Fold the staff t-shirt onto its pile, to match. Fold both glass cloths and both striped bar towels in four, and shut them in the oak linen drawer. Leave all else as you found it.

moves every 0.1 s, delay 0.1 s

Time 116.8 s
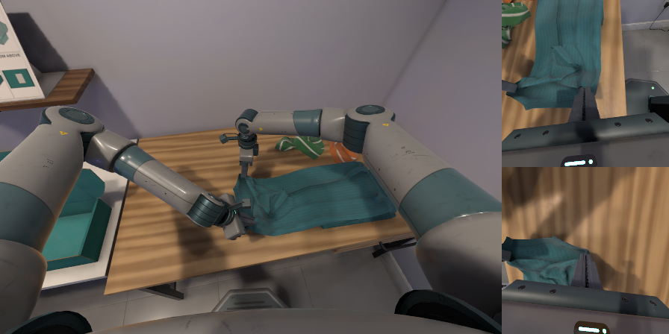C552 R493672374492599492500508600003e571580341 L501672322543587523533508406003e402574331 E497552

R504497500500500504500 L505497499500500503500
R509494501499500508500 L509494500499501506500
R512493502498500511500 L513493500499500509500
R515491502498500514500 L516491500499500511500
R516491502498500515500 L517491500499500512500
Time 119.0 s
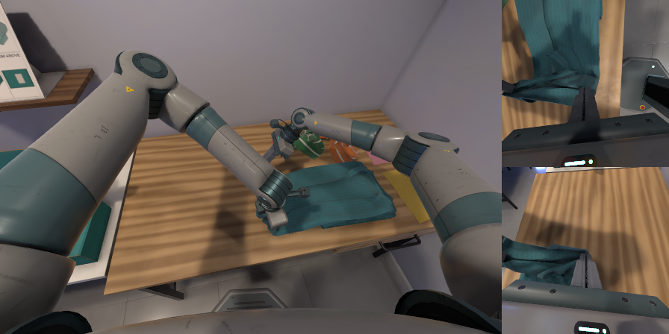C552 R508663377443581485494514599003e604589327 L517663323507598518528515405003e448551341 E497552

hold
hold
L499499499
hold
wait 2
B500496500
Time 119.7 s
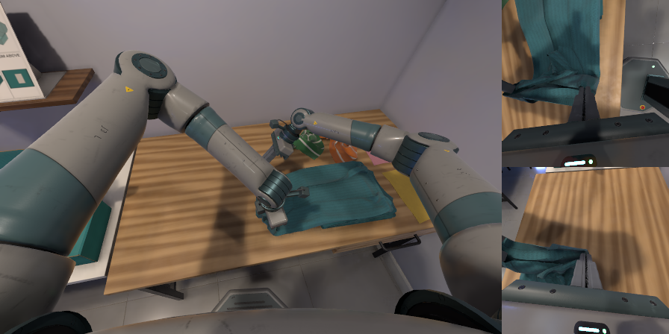C552 R508663377444581485494514599003e604590327 L517664323507598518528515405003e448551341 E497552

B502486500
B504473500
B505460500
B506451500
B507444500
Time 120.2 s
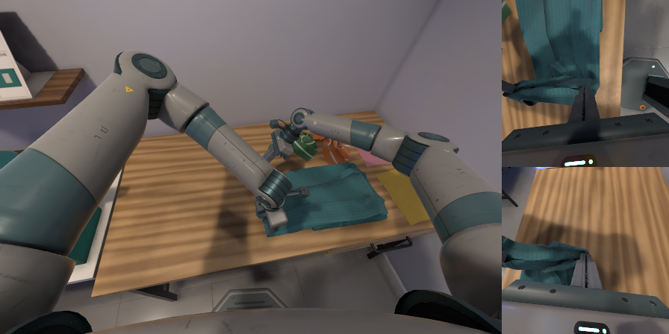C552 R509663377444581485494514599003e605590327 L518664323507598518528515405003e449551341 E497552

L501499499500500501500 B507442500
B507443501
B506448501
B505456500
B504467500
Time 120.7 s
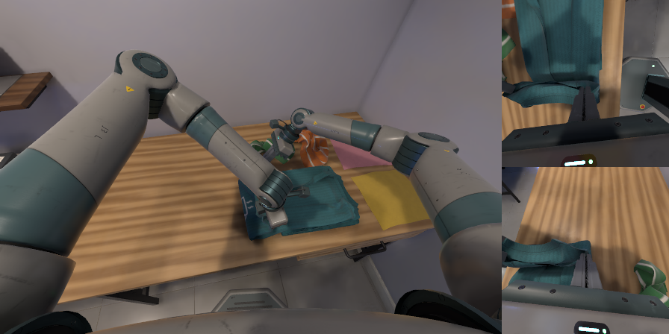C552 R507663377443581485494514599003e602590327 L516664323506598518528515405003e447551340 E497552

B503480500
hold
hold
hold
L500499498
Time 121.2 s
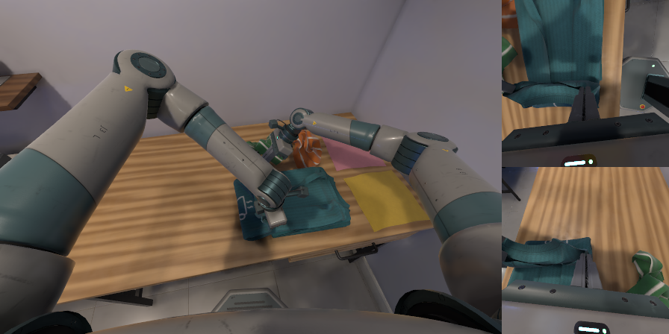C552 R508663377444581485494514599003e604589327 L516663323506598518528515405003e448551341 E497552

hold
hold
hold
hold
hold
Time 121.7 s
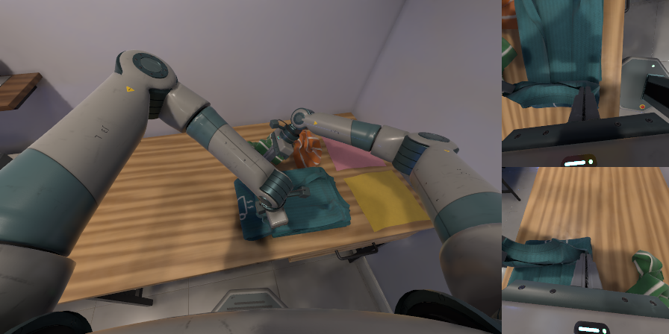C552 R508663377443581485494514599003e603590327 L517664323506598518528515405003e448551340 E497552

hold
R500499499
hold
hold
hold
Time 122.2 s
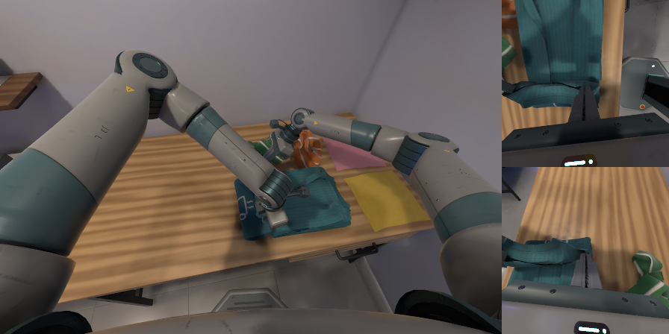C552 R508663377443581485494514599003e604590327 L517664323506598518528515405003e448551340 E497552

hold
B500497500
B501488500
B503476500
B505463500
B506453500
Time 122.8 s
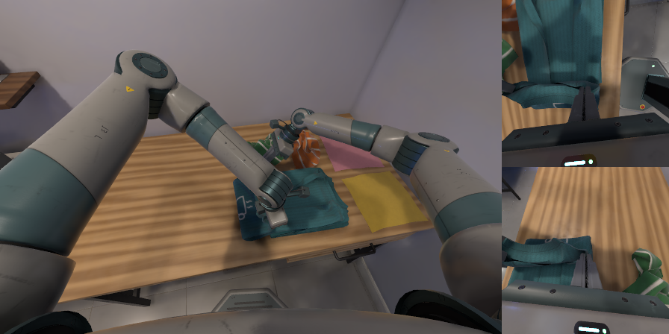C552 R509663378444582485494514599003e608590328 L518663323507598518528515405003e453551341 E497552

B507446500
B507442500
B507440500
B507442500
B507446500
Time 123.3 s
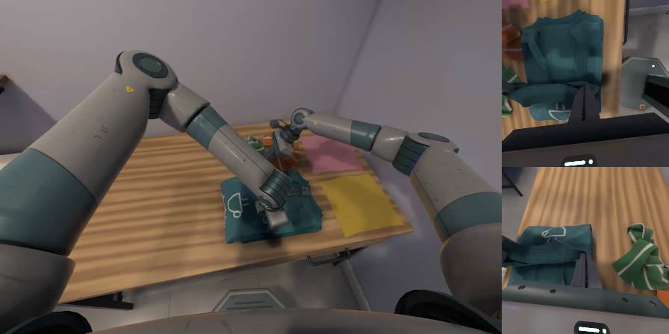C552 R508663377443581485494514599003e606590328 L517664323506598518528515405003e451551341 E497552

B506454499
L498499499 B504463499
B503475500
B502488500
hold
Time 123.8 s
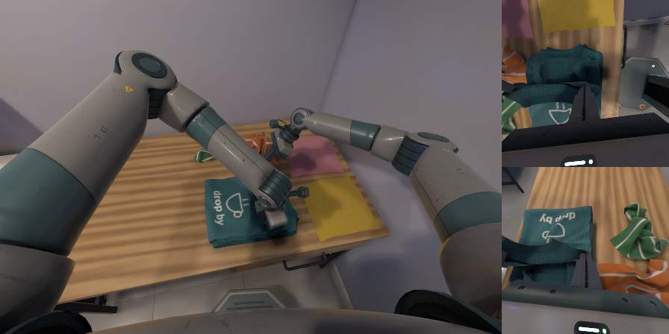C552 R507663377443581485494514599003e602589327 L515664323505598518528515405003e446551340 E497552

hold
hold
hold
hold
hold
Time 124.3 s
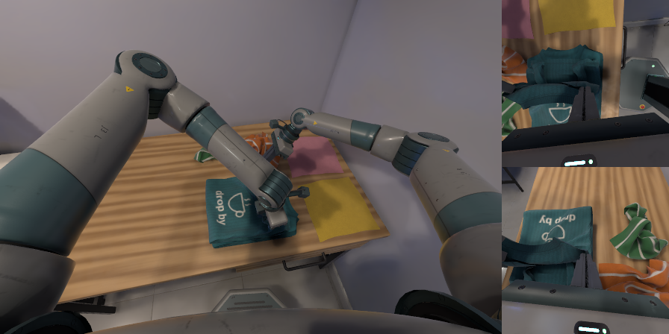C552 R508663377444581485494514599003e604590327 L517664323506598518528515405003e449551341 E497552

hold
hold
hold
hold
hold
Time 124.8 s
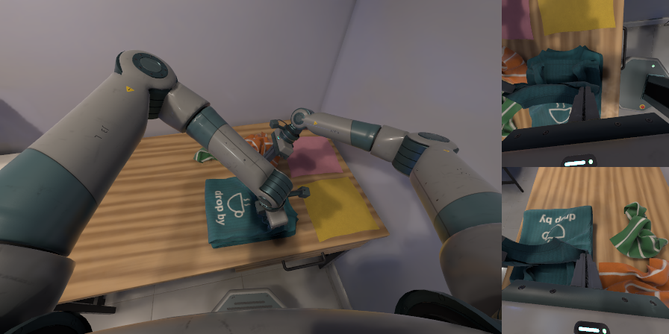C552 R508663377444581485494514599003e604590327 L517664323506598518528515405003e448551340 E497552

hold
R500499499
hold
hold
hold
R501499499500500501500 L501500499500500501500
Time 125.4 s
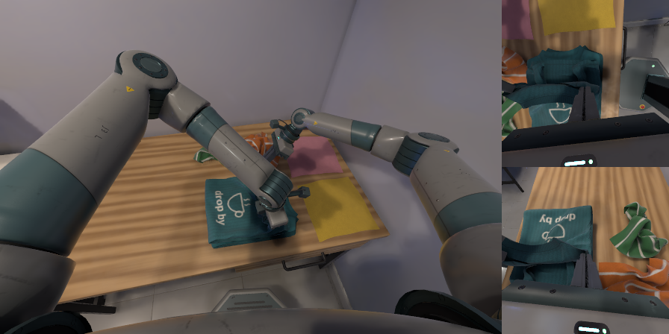C552 R508663377444581485494514599003e604590327 L517664323506598518528515405003e448551340 E497552

R503500499500500502500 L503500499500500503500
R506501499499500505500 L506501499499500506500
R508502499499500507500 L508502500499500508500
R509503499499500508500 L510503500499500510500e527507496
R509503500499500508500 L511504500499500511500e523518496
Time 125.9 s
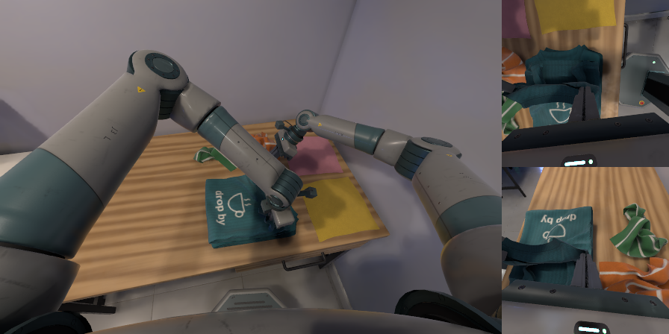C552 R511664378438577484493514599003e606593324 L520664323497599516527517405003e457551339 E497552

R509504500498500509500 L510504499499500512500e522526495
R509503501499500509500 L509504500498500512500e521529494
R509505500499500509500 L509505500498500512500e520530493
R508505500499500509500 L508505500499500512500e522532491
R508505500498500509500 L508505500499500512500e521532490
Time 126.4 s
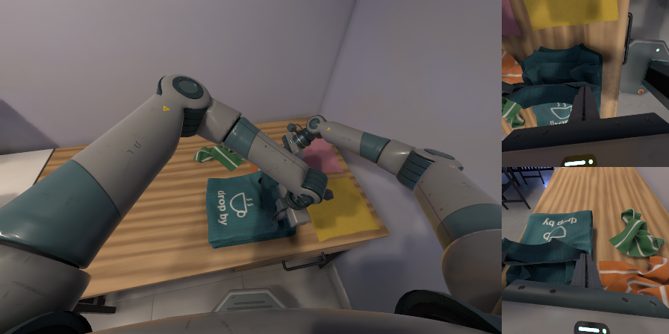C552 R515667378428567483491515598003e608599320 L524667324479597513523518405003e466563336 E497552

R507506500498500509500 L508506500499500511500e523533488
R507506501499500509500 L508507500499500511500e522532487
R506508501499500508500 L507507500499500511500e524531485
R506507501499500508500 L506508500499501511500
R505507500499500507500 L505507500499501510500
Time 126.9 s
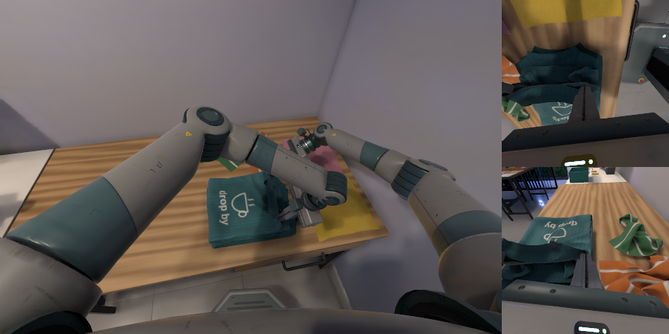C552 R519670379419556481488516598003e606605317 L528671324462592511520520404003e476577331 E497552

R503505500499500506500 L504505500500501508500
R502503500499500504500 L502503499500500506500
L500501499
R500500499
hold
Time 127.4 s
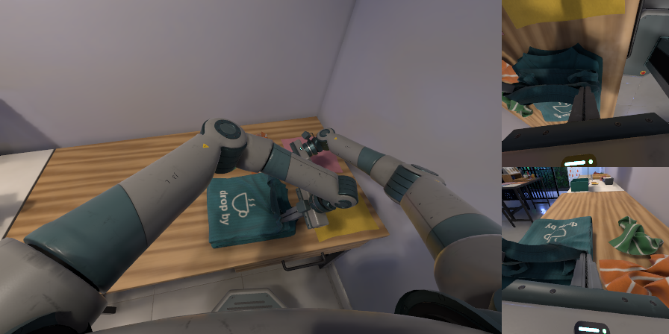C552 R520672379416551481487516598003e603608317 L529672324454588510518521404003e482579327 E497552

hold
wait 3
R500499500500500500510 L501500499500500499510
R501500501500500500521 L502501498500500498521
R503500502 L504501497500500497500
R503500502500500500506 L504501496501500496506
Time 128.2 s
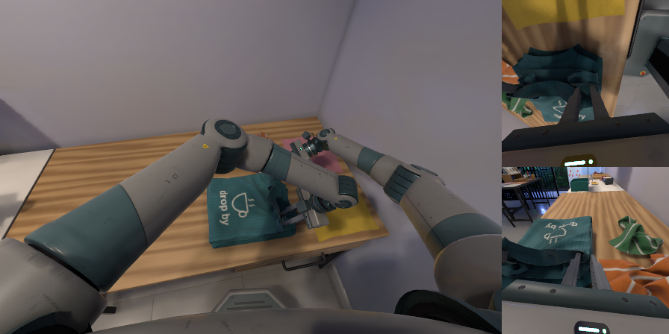C552 R520673380416551481487517598024e603608317 L530673324455589510518521404024e482579327 E497552

R504500503 L505501495501500496500
R504501502 L505501495501500496500
hold
L501500498500500498500
hold
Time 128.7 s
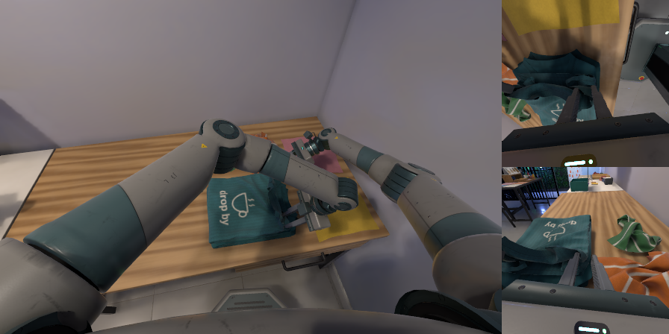C552 R522673381416550480487517598030e602607318 L532673323460591511519520404030e481580327 E497552

hold
hold
R505499501501500498500 L505499499500500498500
R511498502501500496503 L511499499501500496503
R520497505501500494500 L521498500502500492500e500507498
